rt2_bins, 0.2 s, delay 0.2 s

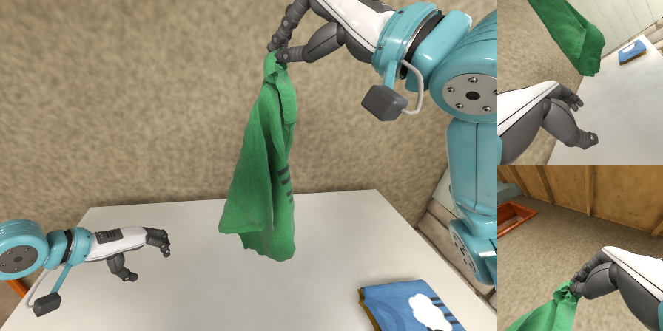R 471 -90 1467, 73 50 -46, 38 26 89, 0, tips 15 37 125, 22 49 125, 4 46 124. L 453 174 1053, 15 -21 -97, -55 79 -26, 60, tips 15 -9 125, 21 -84 126, 4 -84 125. Base. Head -6 32. Camera 126 -12 1491, 85 -8 -52, -10 -99 0

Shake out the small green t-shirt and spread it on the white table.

0 127 128 106 128 128 128 254 128 128 128 128 128 128 128 128 128 128 128 128 129 128 128 95 128 128 128 128 128 128 128 128 128 128 128 128 128 128
